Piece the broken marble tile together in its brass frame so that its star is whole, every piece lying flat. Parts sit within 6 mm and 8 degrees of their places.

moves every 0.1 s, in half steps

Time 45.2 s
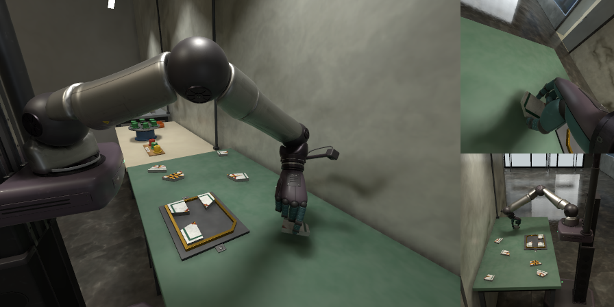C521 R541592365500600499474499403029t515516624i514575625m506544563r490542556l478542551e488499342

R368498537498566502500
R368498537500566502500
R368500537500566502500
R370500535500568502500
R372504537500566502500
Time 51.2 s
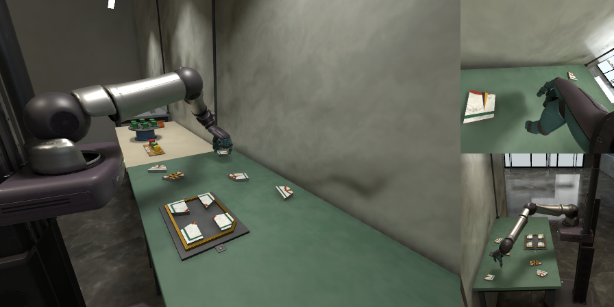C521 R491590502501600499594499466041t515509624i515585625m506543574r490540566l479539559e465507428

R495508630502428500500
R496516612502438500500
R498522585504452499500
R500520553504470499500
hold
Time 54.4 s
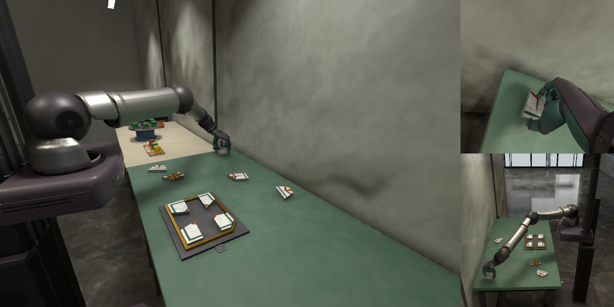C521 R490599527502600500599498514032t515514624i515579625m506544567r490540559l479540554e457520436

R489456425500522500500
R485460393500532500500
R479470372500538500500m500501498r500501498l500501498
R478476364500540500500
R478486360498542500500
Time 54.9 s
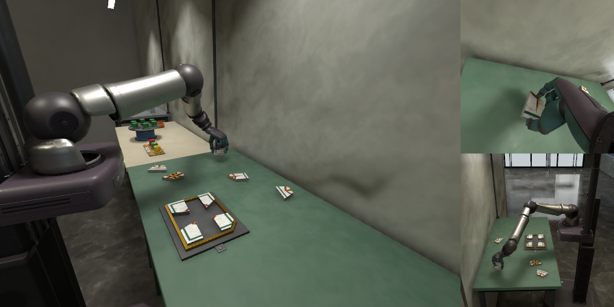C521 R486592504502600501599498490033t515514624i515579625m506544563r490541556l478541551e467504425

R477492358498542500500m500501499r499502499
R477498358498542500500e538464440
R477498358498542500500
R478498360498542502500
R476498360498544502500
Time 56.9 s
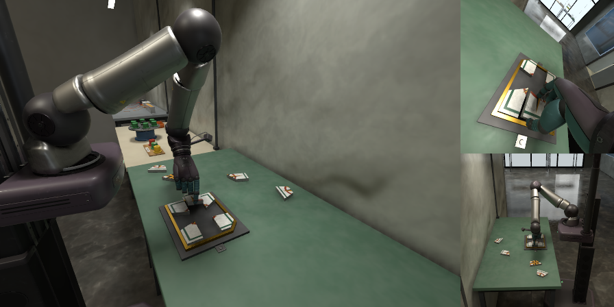C521 R470595402501600499538499408033t515514624i515579625m506545562r490543556l478542551e484482372

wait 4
R500498498
hold
hold
R499500496t500522496i503477496
R499502496
R499506496
R500510498
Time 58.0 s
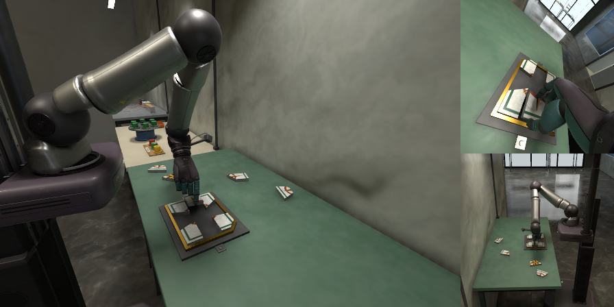C521 R470595402501600499538498408033t514514624i515579625m506545562r490543556l478542551e484483372

R498512500
R498512500
R498510498e508516501
R498506500t503522496
R496504503
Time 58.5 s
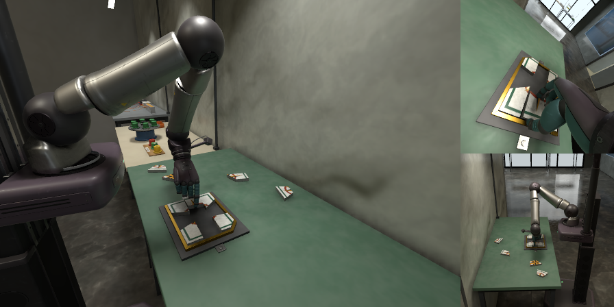C521 R470598402501600499538498408033t514514624i515579625m506545562r490543556l478542551e486485372

hold
hold
hold
R500500498i501478496
Rt501510499i501490499
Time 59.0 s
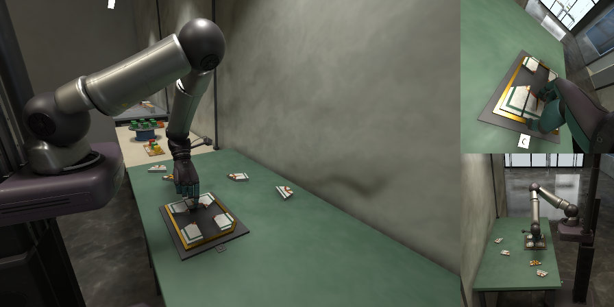C521 R470598403501600499538498408033t515514624i515579625m506545562r490543556l478542551e486486373

Rt500499500i501500500
R498498498t500498500i501502500
Rt500497500i500503500
hold
Rm500499503r500498502l500499502
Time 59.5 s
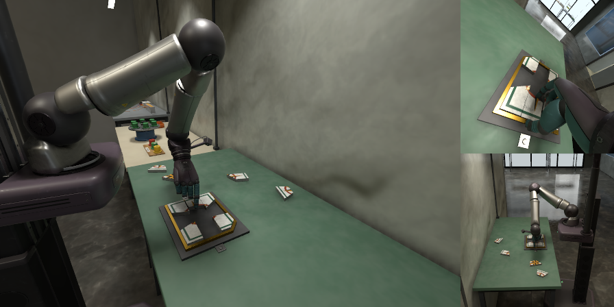C521 R470598403501600499538498408038t515511624i515582626m506545562r490543556l478542551e486486373

R500498498m500498507r500499504l500499503
Rm500498507r501497505l501497504
R500490498t500501500m500499507r500499506l501499505
R498482498t500499500i500502500m500500505r500500504
R503470504500494500500t499493500i499508500r500501503l500501503
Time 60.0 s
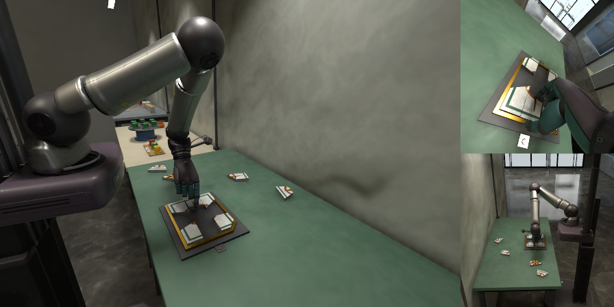C521 R470597403501600499538498408038t516510624i515583626m506543572r490540563l478539557e485485373

R510460515500486500500r500500502l500500502
R525462531500470500500i500505500r500500502
R540474551500452500500t500498500m500500501
R552486567500438500500r500500501l501500501
R558494577500432500500
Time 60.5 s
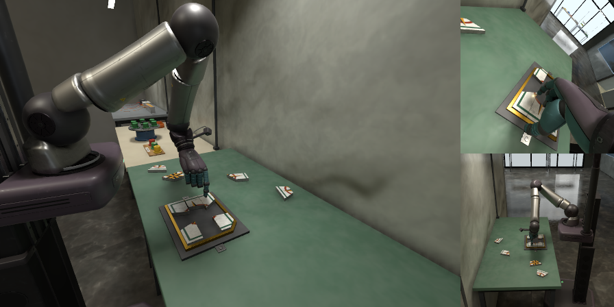C521 R476591411501600499560499420049t515503624i515591626m506543574r490541566l478539559e482479373

R560498576500428500500e499500510
R560498578500428500500e501502504
R562498576500426500500
R562498578502428498500
R560498578502428498500
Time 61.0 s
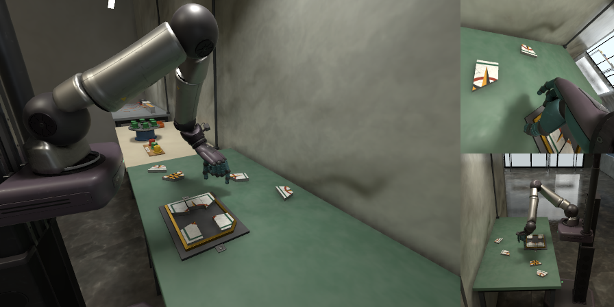C521 R490590428501600499593499462049t515503624i515591626m506543574r490541566l479539560e482479375

R560500578502428500500
R562500578502426500500
R562500578502426500500e509512480
R560502576502428500500e514520482
R559508574502430500500
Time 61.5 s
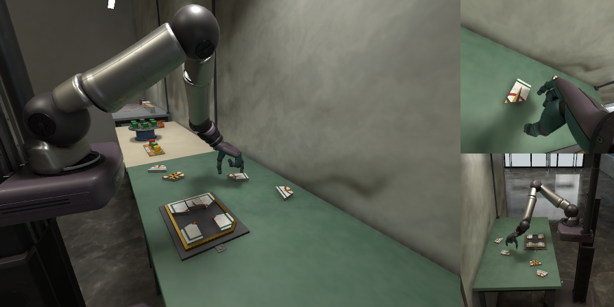C521 R503591445501600499599499516049t515503624i515591626m506543574r490541566l479539560e483481372

R552516563502440500500
R539522547502454500500
R522520529502470500500
hold
hold
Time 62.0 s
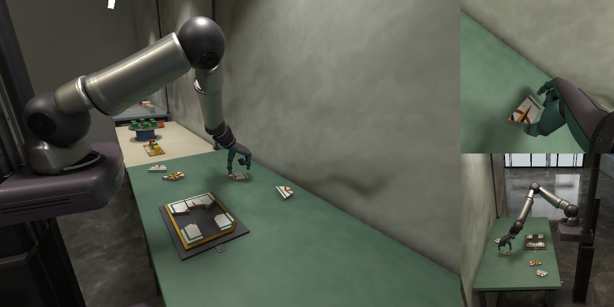C521 R511595455501600500588499547049t515503624i515591626m506543574r490541566l479539560e486486372

hold
R500500498
R500508498
R500518500
R498528500
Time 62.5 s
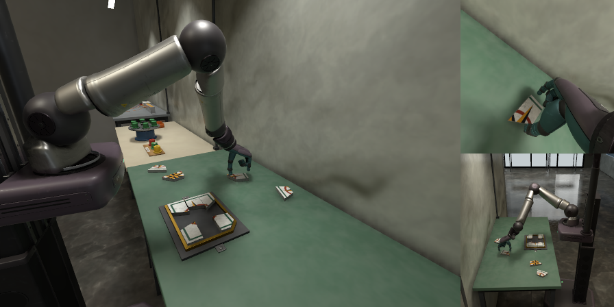C521 R511596456501600500588499547049t515503624i515591626m506543574r490541566l479539560e486487373

R498532500
R498526498
R499518496t500505500i500496500
R497510496
Rt500505500i500496500
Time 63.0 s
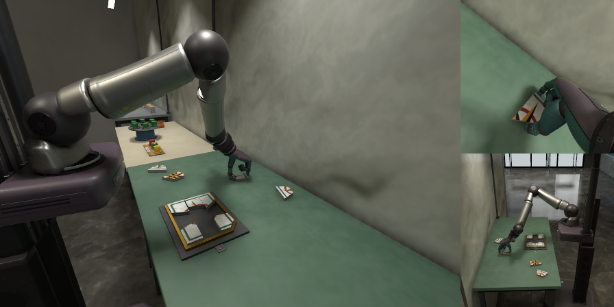C521 R511601456501600501588499547044t515506624i515588626m506543574r490541566l479539560e488491374

Rt500501500i500500499
Rt500508500i500492500m500500498r500500499l500500499
Rt501517499i501483499m500500497r500500497l500500497
R500498498t502522498i502478499m500500497
Rm500500497r500500497l501500497
R500496498t502524497i502477497m500500497r500500497
R500492498t501524497m500500497l501501498
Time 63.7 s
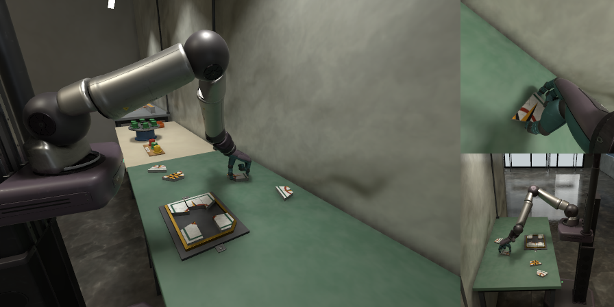C521 R511601456501600500588499547041t515508624i516585626m506543570r490540562l479539556e488491374

R497484496m500500497r500500497l500500498e499494490
R493470483502506500500
R489460463502514500500m500500497r500501497l500500498
R480456432500530500500
R472460405500542500500m500500497r500501498l500501498
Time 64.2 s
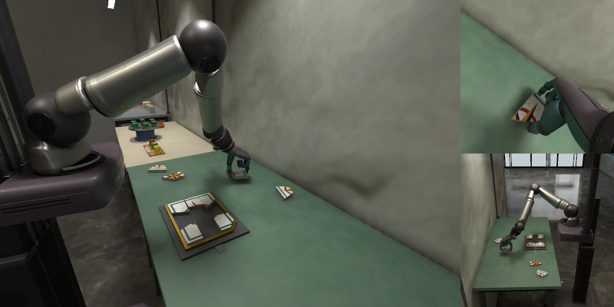C521 R510597452501600501591498542041t515509624i516585625m506543566r490541558l479540553e486486370

R465470384500550500500e479458451
R462478374500554500500e480464448
R461488370500554500500t502523497m500502499r499501499l500501499e483472452
R461494370498556500500e484476456
R461498370498556500500e484480458
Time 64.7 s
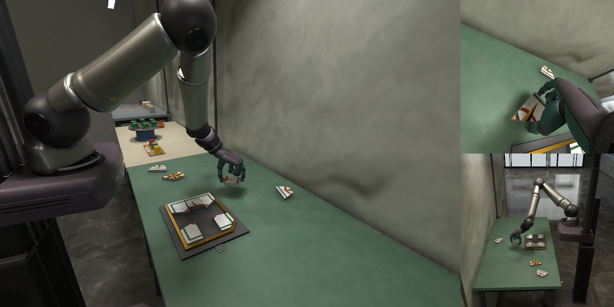C521 R502591424502600501600498502041t515509624i516585625m506545563r490542556l478541551e482478359

R461498370498556500500e484482456
R461498370500556500500
R461500370500556502500
R461500370500556502500
R459500373498556502500e478488449
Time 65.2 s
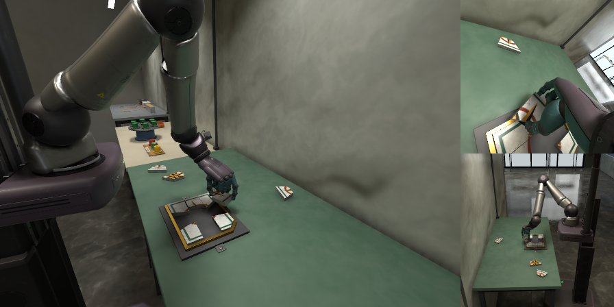C521 R494592397501600500592499461042t515509624i516585625m506545563r490542556l478542551e477474349

R462502374498556500500e478492447
R463506382498552500500e480496446
R470514403500542500500
R478518432500530500500
R487514464
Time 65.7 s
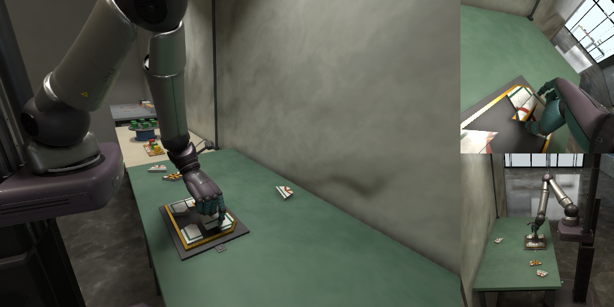C521 R487594374501600500573499431042t515509624i516585625m506545563r490542556l478542551e474473338

R494506485498508500500
hold
R498498498
hold
hold
R498502500
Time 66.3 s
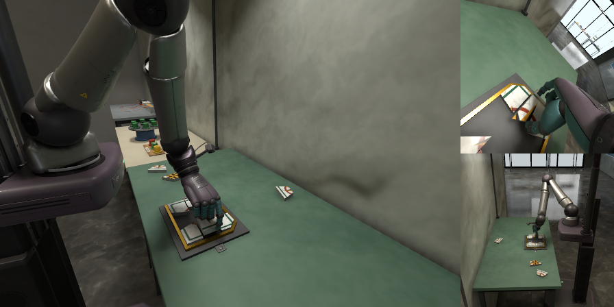C521 R486595372501600499570498429042t515509624i516585625m506545563r490542556l478542551e474474338

R498504500
R498508500
R498510500
R498512500
R498512498
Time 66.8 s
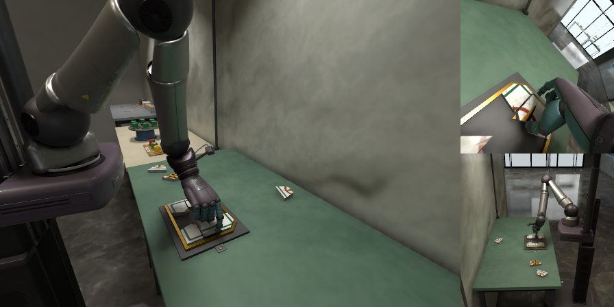C521 R486597372501600499570498429042t515509624i516585625m506545563r490542556l478542551e476476338

R498510498
R499506496
R501502496
R501500496
R499500496
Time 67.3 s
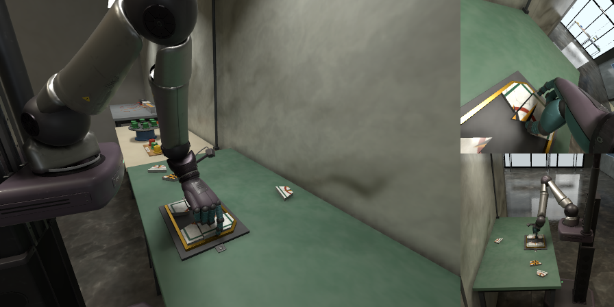C521 R486598371501600499570498429042t515508624i516585625m506545563r490542556l478542551e477477338

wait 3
Rt502517499i501485499
Rt500505500i500496500
Rt500499500i500501500
Rt500497500i500503500
Ri500503500
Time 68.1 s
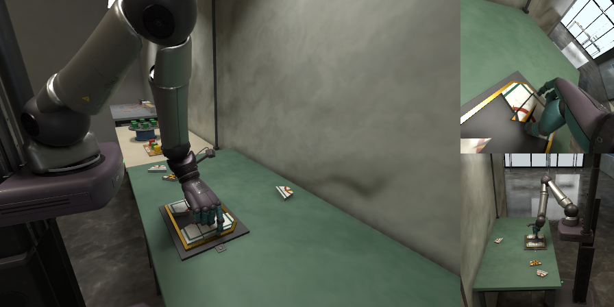C521 R486598371501600499570498429046t515505624i515586625m506545563r490542556l478542551e477477338

hold
Ri500502500m500499503r500499502l500499501
R498498500i500501500m500499506r501497503l501497503
R498494500t500501500m500500506r500499506l501498505
R498486500m500500506r500500504l501499503
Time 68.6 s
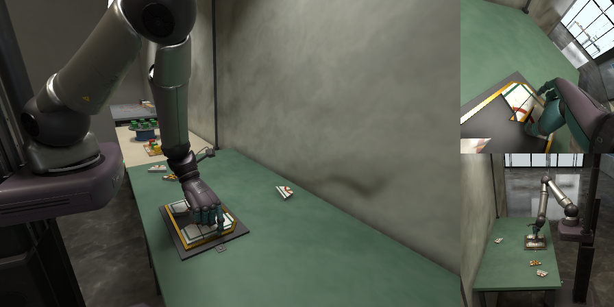C521 R486598371501600499570498429047t515504624i515589625m506545569r490540561l479539555e476477338

R496476503t500506500i500495500m500499506r500500506l500500505
R488464514500504500500l500500504
R476460532500508500500t500505500i500495500e491476520
R456468561500514500500e515496548
R440482588500518500500t500509500i500490500m500500499r500500499l501500499e539520577
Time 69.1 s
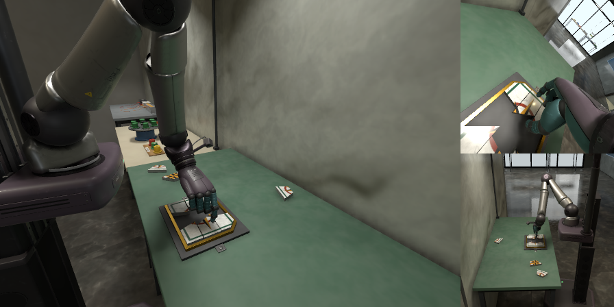C521 R482591378501600499566499425037t515511624i515582625m506543574r490540566l478539559e475472341

R428492605500520500500t500504500i500495500m499500500r500501500l501500500e550538606
R423496610500522500500t501511499i501489499m500500498r500501498l500500498e548546620
R421498612500524500500t500497500i500505500m500500501r500500501l500500501e541548627
R421500610500524500500e529548629
R421500612500524502500i499507500e517548629
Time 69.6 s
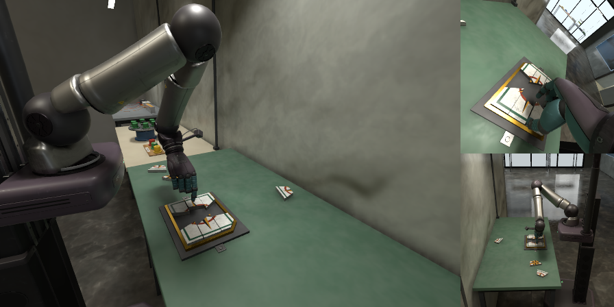C521 R467590400502600499554498416032t515515624i516580625m506543574r490540566l479539559e484482367

R421500612500522502500t500497500e506546626
R421498612500522502500e495544622
R421500610500524500500e487544619
R423500610500524500500e478542614
R423498610502524500500e471540609
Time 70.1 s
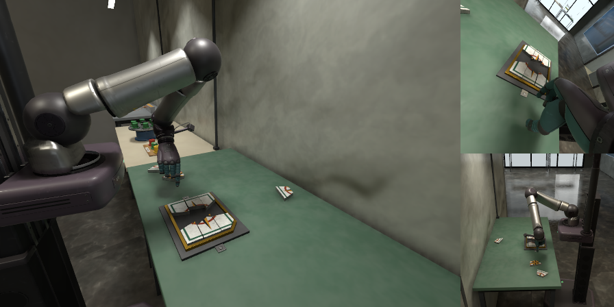C521 R449591427501600498536498407035t515512624i515581625m506543574r490540566l479539560e483491394

R423498610502522502500e465540604
R423500610502522502500e458540601
R423500610500524500500e452540598
R423498612502524500500
R421498610502524500500
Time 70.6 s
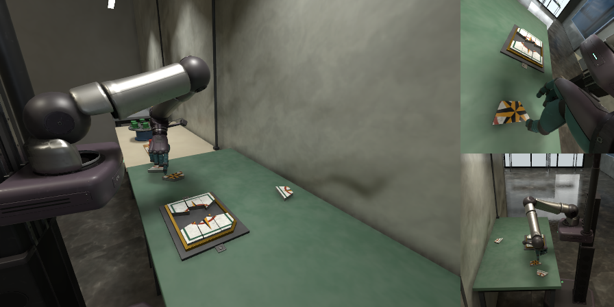C521 R432590452501600498519498402035t515512624i515581625m506543574r490540566l479539560e473500416

R423500610502522500500
R425506608500522500500
R430514601500522502500
R443520579502518502500
R461522554502512500500
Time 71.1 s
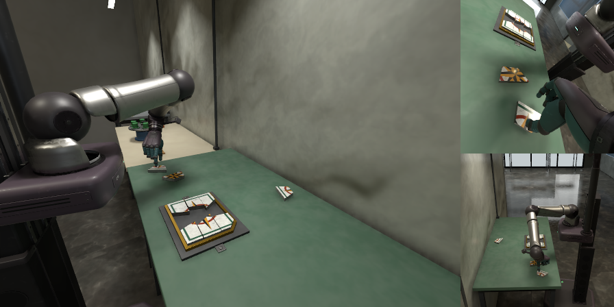C521 R418593474500600498504498400035t515512624i515581625m506543574r490540566l479539560e459508434

R480514527
R491506509502502500500
hold
hold
hold
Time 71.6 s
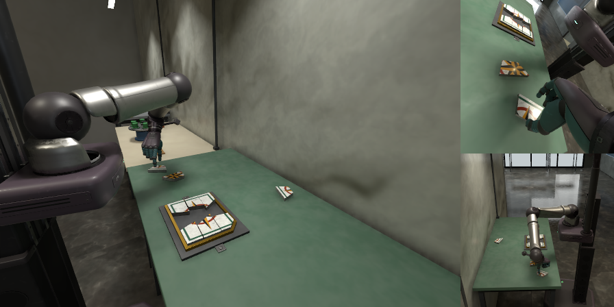C521 R416595476500600498502498400035t515512624i515581625m506543574r490540566l479539560e455511436

R498508498
R497518496
R497530496
R499532496
R500528498
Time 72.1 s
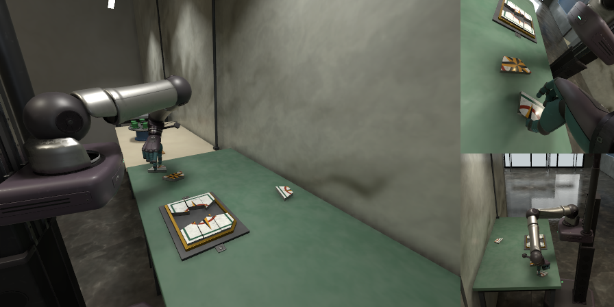C521 R416600476500600498502498400035t515512624i515581625m506543574r490540566l479539560e455513437

R500520498
hold
hold
hold
Rt500506500i500495500
hold
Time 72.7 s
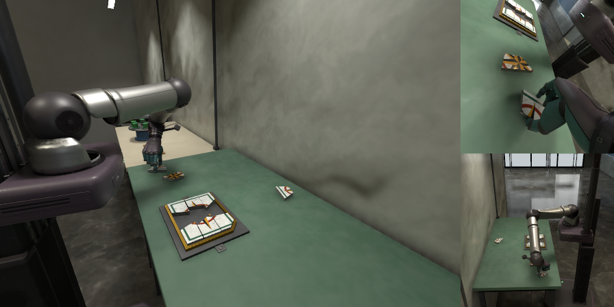C521 R416602476500600499502499400034t515513624i515580625m506543574r490540566l479539560e455515437

Ri500495500
Rt500505500i500496500m500500499
Rt500512498i501488498m500500497r500500497l500500498
Rt501520496i502480496l501500497
R500496498t501520496m500500497r500500497
R500488498t502522495i503478495m500500497r500500497l501501497
R503476490500502500500m500500497r500500497
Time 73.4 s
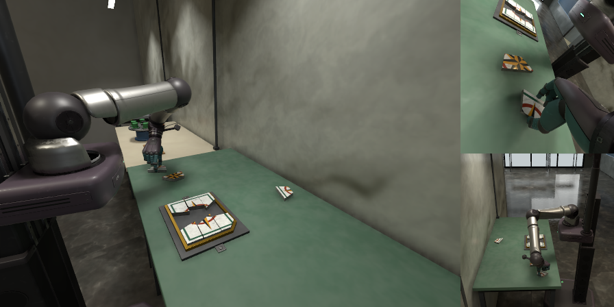C521 R416602476500600499502499400027t515518624i515576625m506543571r490540563l479539557e455514437

R509464477500506500500m500500497r500500497l500500498
R523458452500514500500m500500497r500500497l500500498
R537458424500524500500e572466437
R550464402500532500500m500500497r500501498l500501498
R557472389500536500500
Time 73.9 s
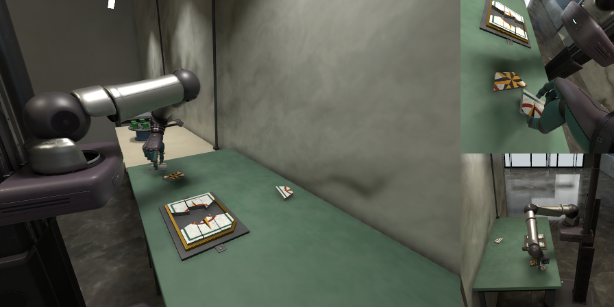C521 R422594465500600499490499401027t515518624i516577625m506544566r491540558l479540553e466507427

R558482384500538500500
R558490384500538500500m500501498r499501498l500501499
R560494382498538500500
R560498382498538500500
R560498382498538500500r500502499e553478367
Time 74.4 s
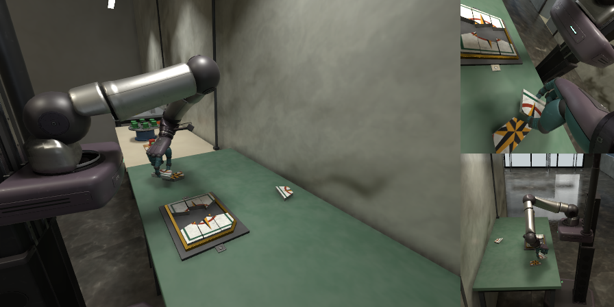C521 R435591440500600499462499407027t515518624i516577625m506545563r490542556l478541551e483499402

R558498383500538500500
R558498384500538500500
R558498384500538500500
R560498384500538500500
R560498384500536500500
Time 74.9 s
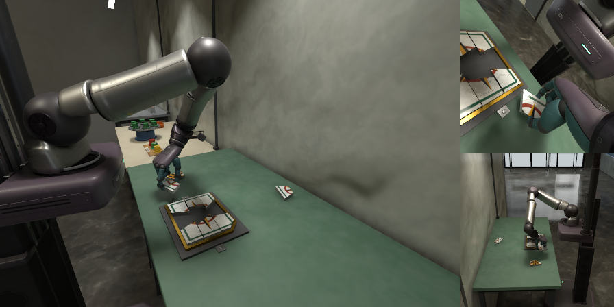C521 R448592416499600499438499422027t515518624i516577625m506545563r490543556l478541551e489493371

R560498382498536500500e487476352
R558500383498536500500e475476358
R558500384500538500500e464480366
R557504389500536500500e458478375
R548508402500532500500
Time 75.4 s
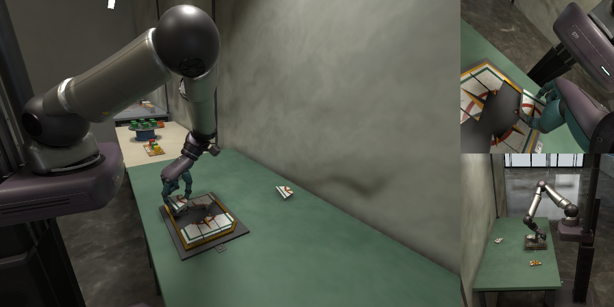C521 R461592391499600500418499442027t515518624i516577625m506545563r490543556l478541551e483488340

R538514426500524500500
R523516452498516500500
hold
hold
hold
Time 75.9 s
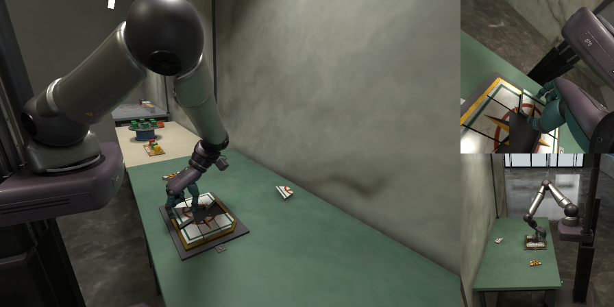C521 R466595380498600499412498452027t515518624i516577625m506545563r490543556l478541551e479488330

hold
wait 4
R498500502
R499504504500502500500
R499506504
R498508502
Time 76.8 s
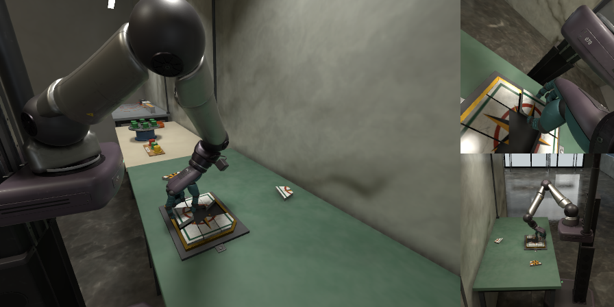C521 R466595381498600499412498453027t515518624i516577625m506545563r490543556l478541551e480489331

R500510500
R502510500
R502508502t503521495
R500508502
R498506500
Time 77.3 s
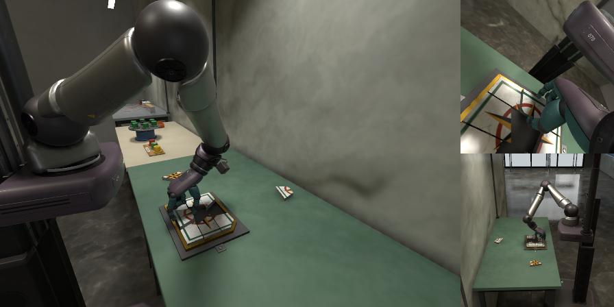C521 R467597381498600499412498453027t516518624i516577625m506545563r490543556l478541551e481490332

R495504497
hold
R493500497
R496500499
hold
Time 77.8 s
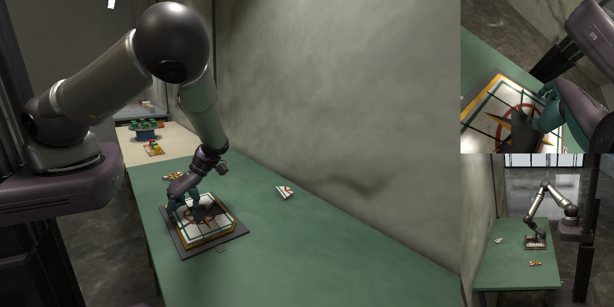C521 R466598381498600499412498453028t517518624i516576625m506545563r490543556l478541551e481491332

hold
Rt500511499i500489499
Rt500501500i500501500
Rt500498500i500502500
Rt501498500i501503500
hold
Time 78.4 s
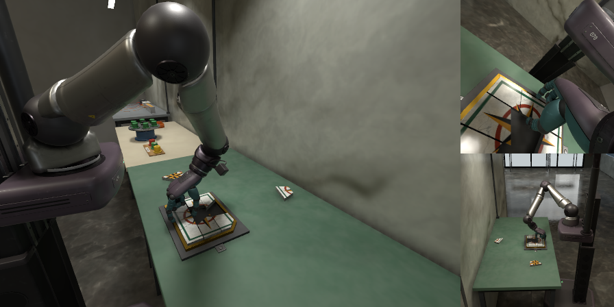C521 R466598381498600499412498453032t516515624i516578625m506545563r490543556l478541551e481491332

Rt500499500i500501500
Rm500499502r500499502l500499502
R500498500t499499500m500499506r500498504
R498492498m500499508r500497505l500498505
R498482498t499500500m500500506r500499506l500499503
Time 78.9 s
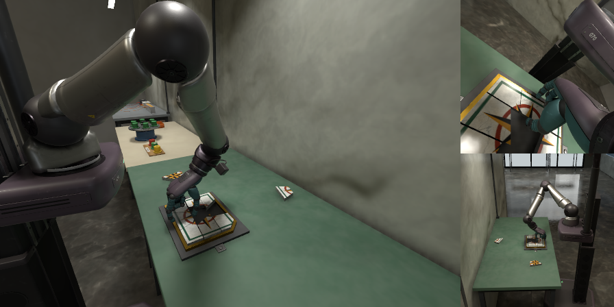C521 R466598381498600499412498453033t516514624i516579625m506543570r490540561l478540555e481490332

R502470502502496498500t499499500i499502500m500500505
R513460506502488500500r500500504l501500502
R529462516500472500500m500500502
R548474525500454500500
R566486535500438500500m500500501r500500501l500500502e527510561
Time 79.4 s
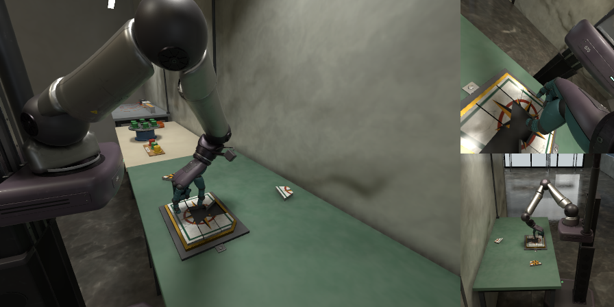C521 R471591383499600500419499441034t515513624i515581625m506543573r490540565l479539558e481486335

R574494538500430500500e530516566
R576498539500426498500e528518565
R576498539500426498500e522512566
R576498539500426498500
R576498539500426498500
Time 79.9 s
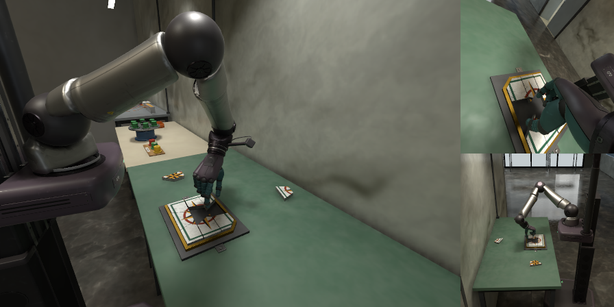C521 R489590392499600499467499406034t515513624i515581625m506543574r490540566l478539559e486489348

R576500539500426498500
R576500539500426498500
R576500539500426498500
R576498537500426498500
R576498537500426498500
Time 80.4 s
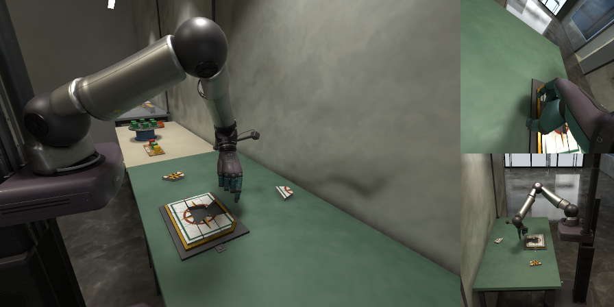C521 R506591401500600499522499402034t515513624i515581625m506543574r490540566l478539559e487489357

R578498537500424498500e501500508
R578498539502424498500
R578498537502426500500
R576498537502426500500
R576498537502426498500
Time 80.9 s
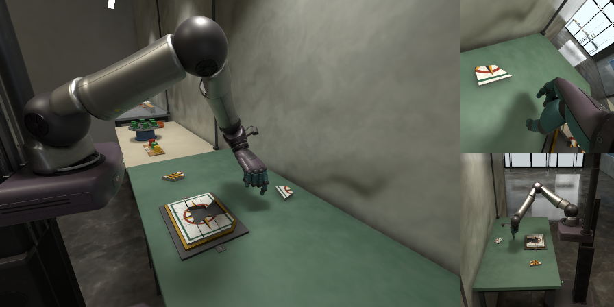C521 R524590410500600499570499429034t515513624i515581625m506543574r490540566l478539559e487489358

R578498537502426498500
R578498537502426498500
R578498537502426498500e502512473
R576500537502426500500
R576502537502426500500
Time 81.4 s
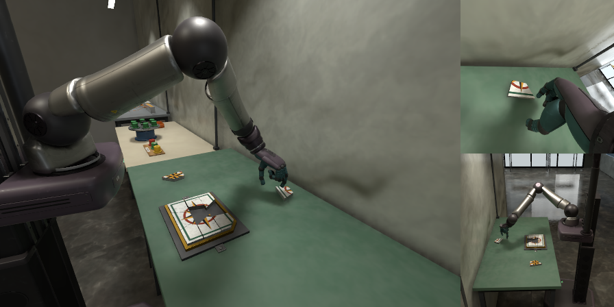C521 R539590418501600499596499472034t515513624i515581625m506543574r490540566l478539559e487490354

R576508537502426500500
R567514531502436498500
R552520523504452497500
R530520514504470497500
R515512506502484500500
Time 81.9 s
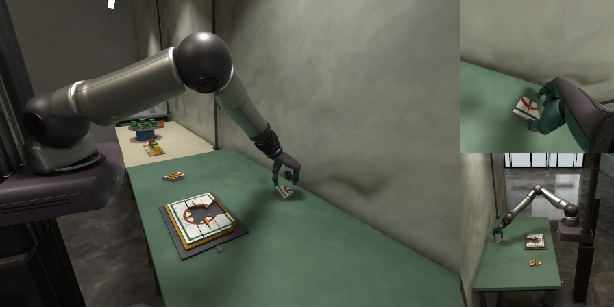C521 R553594424502600500599498516034t515513624i515581625m506543574r490540566l478539559e489495351

hold
hold
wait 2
R498508498
R496518499e506520497
R496528499e508526501
